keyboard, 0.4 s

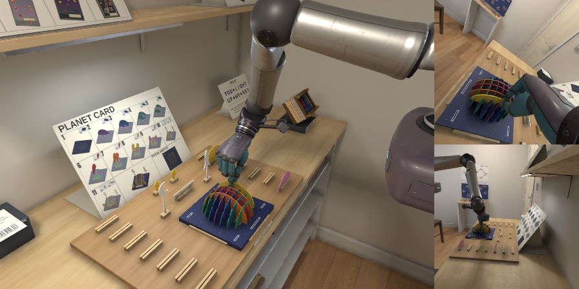R 52 521 744, -7 99 -11, -64 -13 -76, 0, tips 15 41 124, 16 53 126, 6 44 64, -10 42 57, -22 41 52. Base. Camera 632, 1 48 88, 100 -1 0

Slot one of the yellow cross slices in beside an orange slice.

> a1 f1
